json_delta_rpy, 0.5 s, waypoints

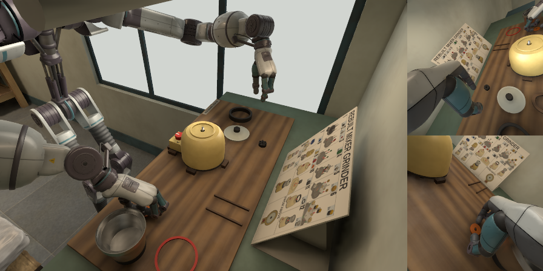R 671 -259 20, -1 0 -100, 93 36 -1, 18, tips 24 31 133, 26 84 135, 9 54 93. L 806 306 194, -1 0 -100, -72 70 1, 25, tips 21 -26 153, 22 -89 155, 9 -54 92. Base. Camera 1026 -508 629, -40 67 -62, 87 50 -2

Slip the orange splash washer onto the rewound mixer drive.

{"right": {"position": {"x": 0.0, "y": 0.0, "z": 0.1}, "grip": 0.11, "thumb": {"thumb_x": -0.1, "thumb_y": 1.8, "thumb_z": -0.8}, "index": {"index_x": -0.1, "index_y": -4.2, "index_z": -0.1}, "middle": {"middle_x": 0.0, "middle_y": 0.0, "middle_z": 0.1}}, "left": {"position": {"x": 0.0, "y": 0.0, "z": 0.1}, "thumb": {"thumb_x": -0.1, "thumb_y": 0.5, "thumb_z": 0.0}, "middle": {"middle_x": 0.0, "middle_y": -0.1, "middle_z": 0.2}}}
